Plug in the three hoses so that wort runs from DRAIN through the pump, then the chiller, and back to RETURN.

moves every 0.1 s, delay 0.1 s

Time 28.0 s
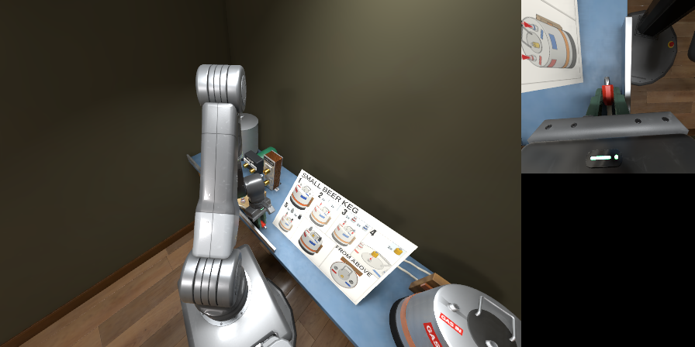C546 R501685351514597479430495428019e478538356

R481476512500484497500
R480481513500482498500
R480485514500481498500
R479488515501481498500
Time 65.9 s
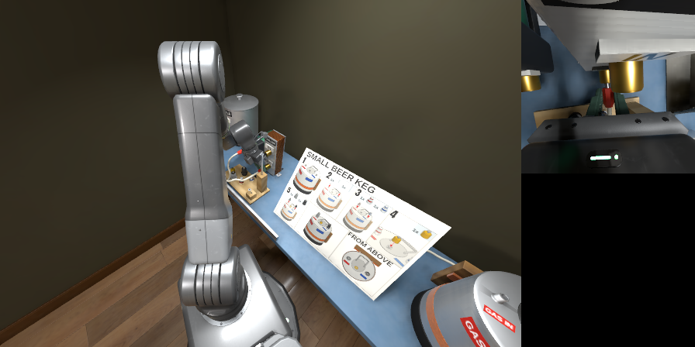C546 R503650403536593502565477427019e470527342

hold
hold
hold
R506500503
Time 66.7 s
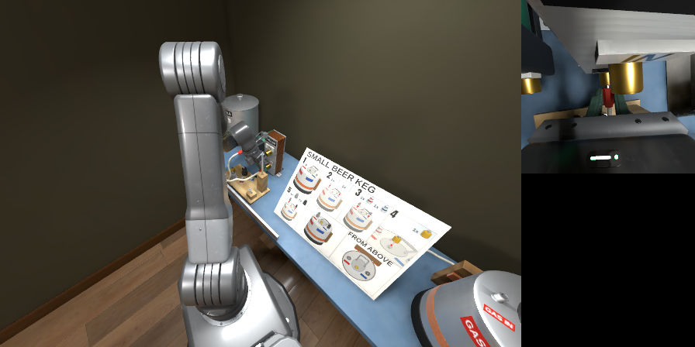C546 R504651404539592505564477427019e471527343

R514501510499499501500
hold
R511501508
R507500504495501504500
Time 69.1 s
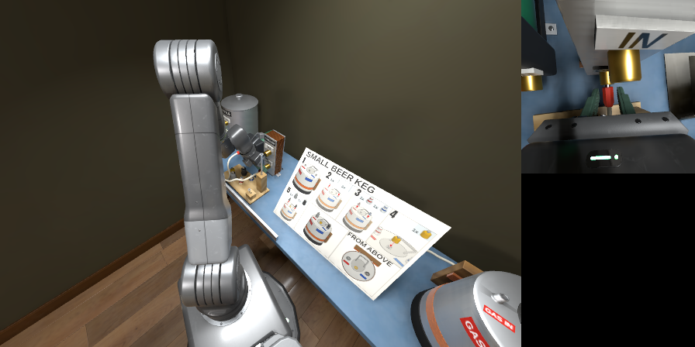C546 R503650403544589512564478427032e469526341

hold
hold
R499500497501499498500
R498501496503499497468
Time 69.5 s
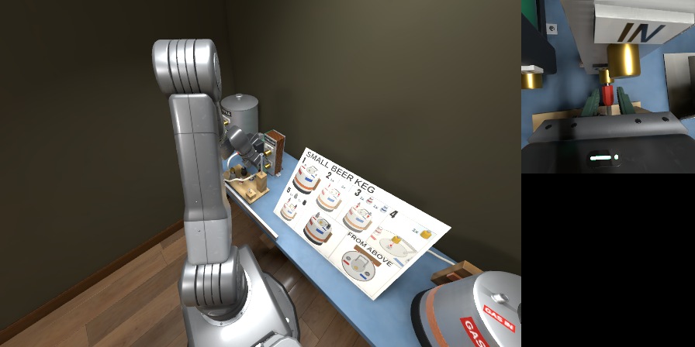C546 R502650403545588513564477427032e468526341

R498501497502499498500
hold
hold
hold
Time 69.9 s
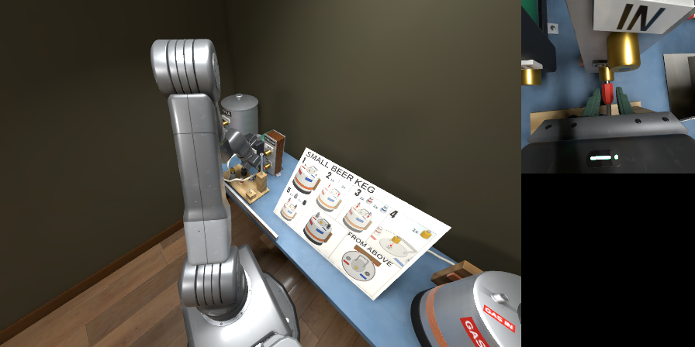C546 R502651402547587515565477427020e468526341

hold
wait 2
R500498499498501501500
R500498499497501503500
R501498500
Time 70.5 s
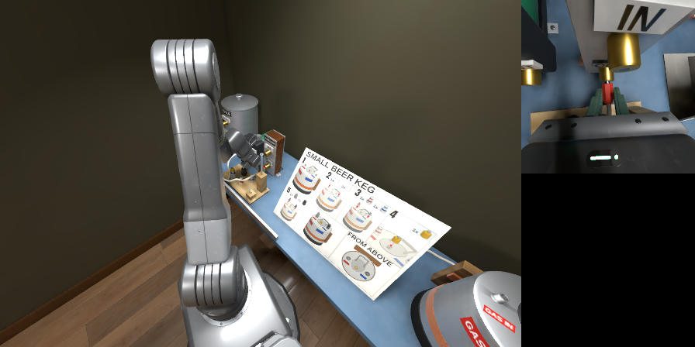C546 R502651402547587514565477427019e468526341

R503499501
R505500504
R508500506501500499500
R510501508
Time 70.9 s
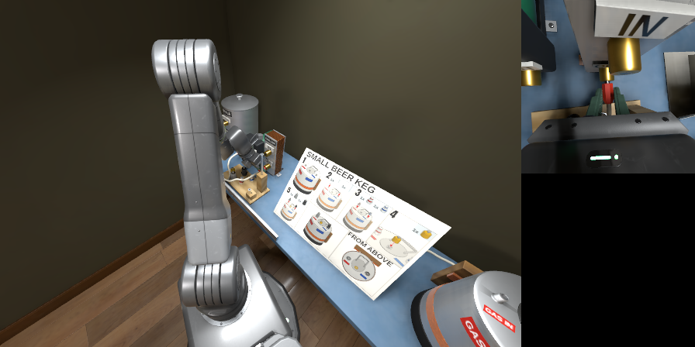C546 R502651403545589512565477427019e469526341

R513501510502499498500
R514501512
R514501512503500498500
R512501510
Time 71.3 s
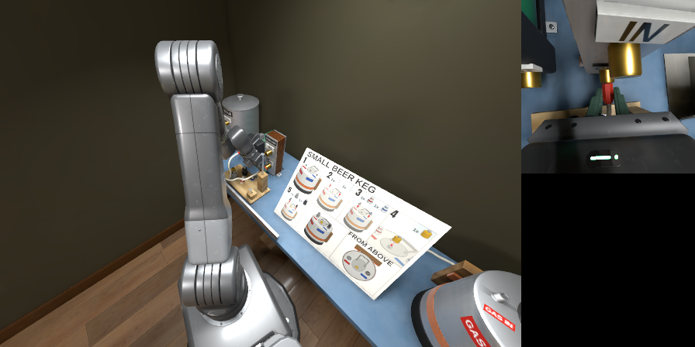C546 R504651404545589512565477428019e470527343

R511501509
R507500506501500499500
R503500502
R501499500500500500500
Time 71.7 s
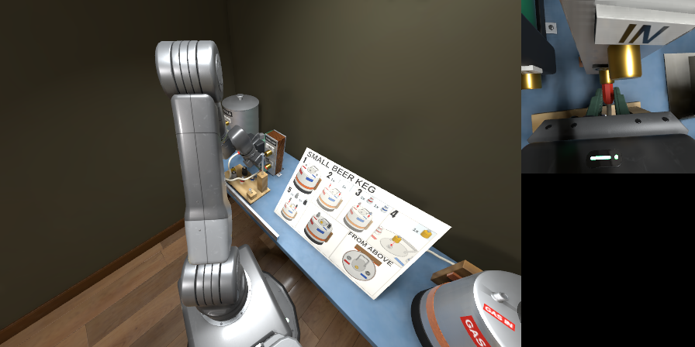C546 R504651404545589512565477427019e470527342

R500499498
R500499498
hold
hold
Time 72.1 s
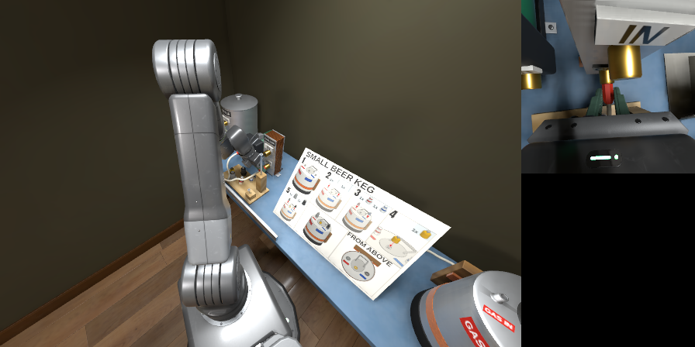C546 R502651403544589512565477427019e468526341

R500499498500500500515
hold
hold
hold
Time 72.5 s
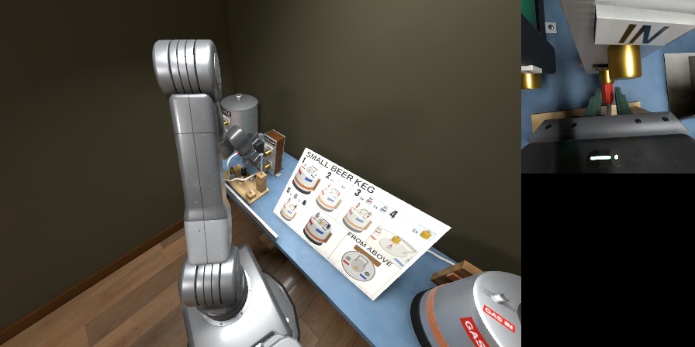C546 R502651403544589511565477427033e468526341

hold
hold
R499497499
R498495499
R495489497500500501500
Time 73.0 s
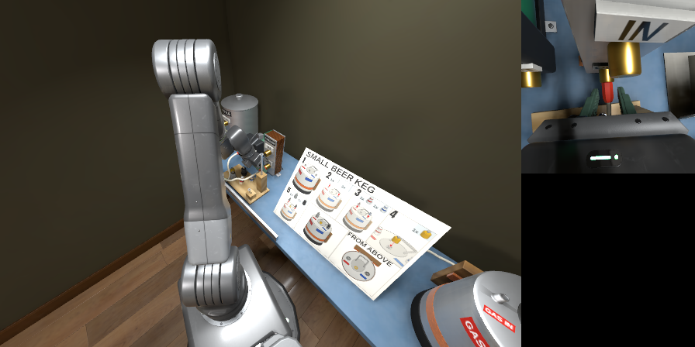C546 R502650403544589511565477427034e468526341

R491481494499499502500
R487471491498497504500
R484464489497496507500
R484464489496495508500
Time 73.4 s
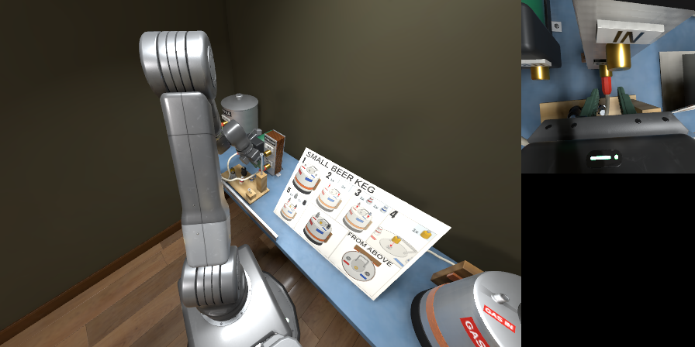C546 R499643401541590511567478429034e467522334

R487469490496495508500
R491477492496496506500
R495485495498498504500
R497493497499499502500
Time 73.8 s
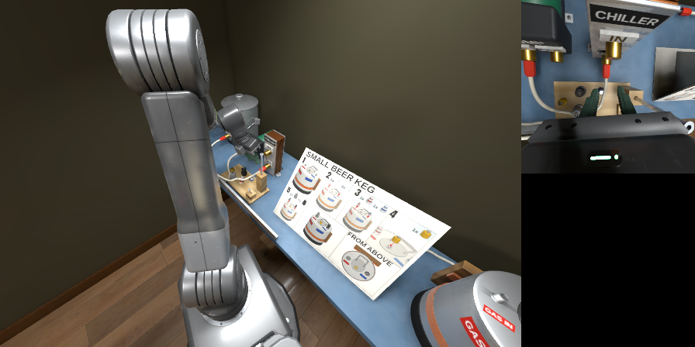C546 R493630397530595508574482435034e468516321

hold
hold
hold
R500498499
R500492499e500495499
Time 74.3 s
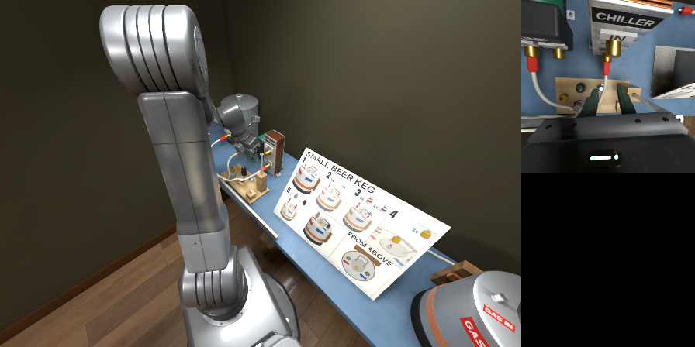C546 R492628396529595508575483436034e468515320

R500485500e500487500
R500478500e500480500
R500474499e500477498
R500473499e500477497
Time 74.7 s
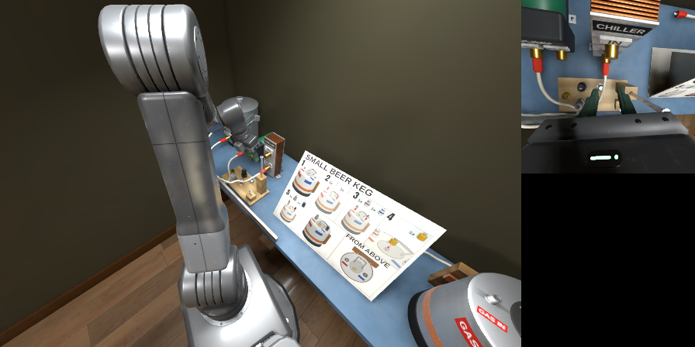C546 R492627397529595508575483436034e468514319

R500476499e500478499
R499477499e500479500
R499479499e500479500
R500480499e500480501
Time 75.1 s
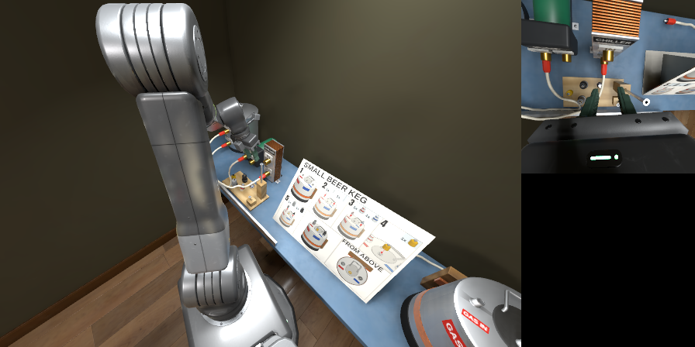C546 R492626396529595508575483436034e468515318

R500480499e500480501
R500479499e500480500
R500479499e500480500
R500482499e500480502
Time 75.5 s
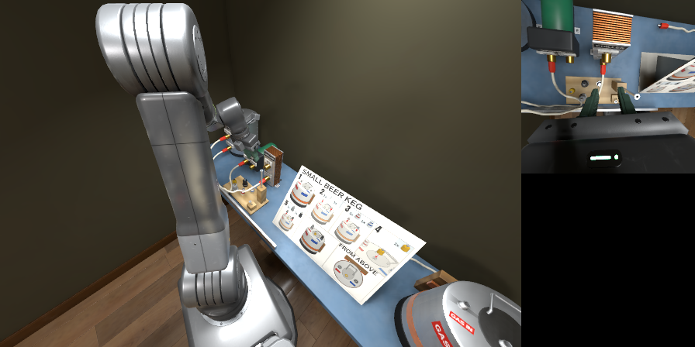C546 R492626396529595508575483436034e468515319

R500489499e499484504
hold
hold
hold
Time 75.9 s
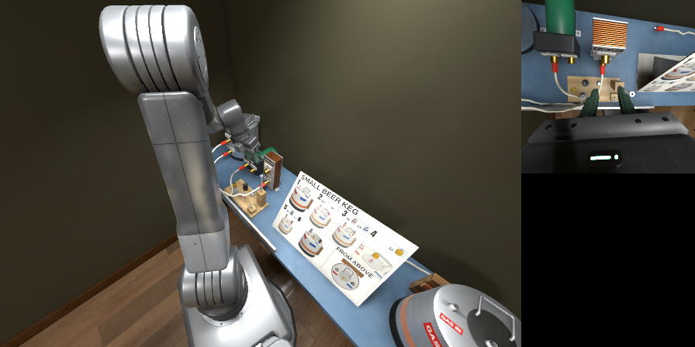C546 R492628396529595508575483436034e468515320

hold
hold
R503498500500498500500
R507498501500495501500
R514498502501492502500
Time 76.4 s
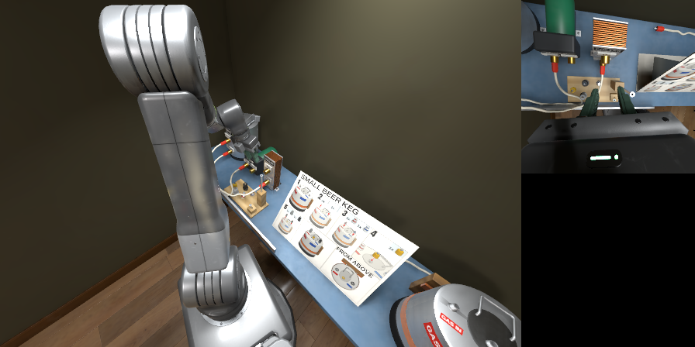C546 R493627397529595508575483437034e469515320

R520498503501488502500
R525498505501485503500
R528498506501483504500
R530498506501482504500
